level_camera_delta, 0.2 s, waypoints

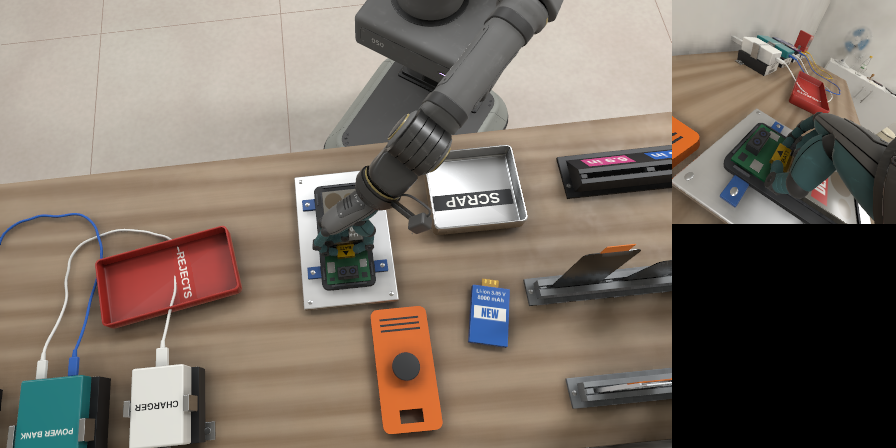R -23 764 240, 4 94 -34, -100 0 -10, 11, tips 14 22 91, 15 56 92, 5 37 56. Camera 1588, -5 94 35, 100 5 0

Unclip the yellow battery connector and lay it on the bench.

R499488499500500501489t503526484i506474481m500500499
